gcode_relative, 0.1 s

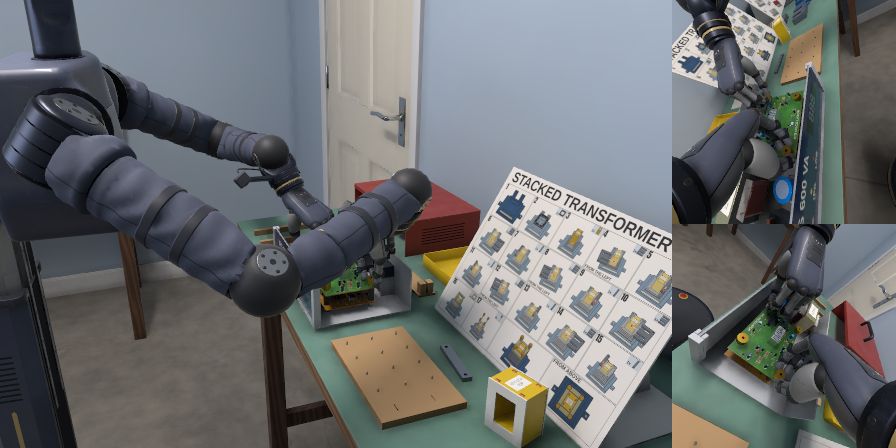R 545 -109 892, 0 -1 -100, -16 99 -1, 9, tips 12 34 123, 24 59 124, 6 58 123, -10 40 64, -21 39 58. L 448 7 892, 0 2 -100, -62 78 1, 10, tips 16 -34 124, 23 -59 125, 6 -59 124, -10 -40 64, -21 -39 58. Base. Camera 244 -1076 1397, 22 90 -37, 97 -24 -2

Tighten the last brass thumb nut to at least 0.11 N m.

T1 G91 G1 X-0.3 Y0.1 Z0.1 A-0.1 B0.1 C-9.6 S0.0
T1 M100 (ring) 0.0 0.3 -1.8
T2 G91 G1 X-0.1 Y0.1 Z0.4 A0.1 B0.0 C-9.7 S0.0
T2 M100 (thumb) 0.4 -2.6 -1.2
T2 M100 (index) -0.1 1.2 -0.8
T2 M100 (middle) -0.5 2.1 -1.2
T2 M100 (ring) 0.0 0.1 -1.9
T2 M100 (little) 0.2 -0.5 -1.8
